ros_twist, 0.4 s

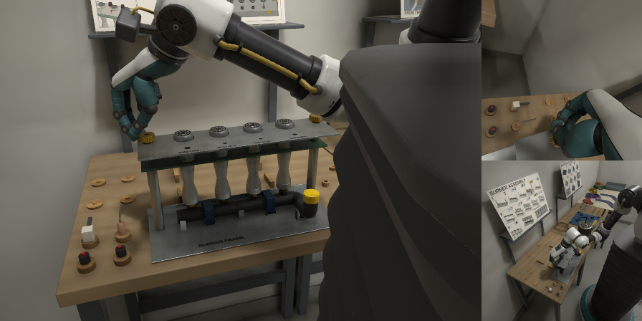R 411 -324 193, 1 1 -100, 94 -35 0, 0, tips 27 53 116, 22 59 124, 5 59 124, -10 43 56, -22 42 51. Base. Camera 187 170 393, 12 -89 -44, -99 -12 -2

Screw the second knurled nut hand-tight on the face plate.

twist: {linear: {x: 0.006, y: 0.003, z: 0.004}, angular: {x: 0.00, y: -0.01, z: 0.01}}
gripper: {position: 0.000}
thumb: {thumb_x: 0.004, thumb_y: 0.009, thumb_z: -0.003}
index: {index_x: -0.001, index_y: -0.010, index_z: -0.003}
middle: {middle_x: 0.000, middle_y: -0.010, middle_z: -0.003}
ring: {ring_x: 0.000, ring_y: 0.000, ring_z: 0.000}
little: {little_x: 0.000, little_y: 0.000, little_z: 0.000}
cmd_vel: {linear: {x: 0.000, y: 0.000}, angular: {z: 0.000}}
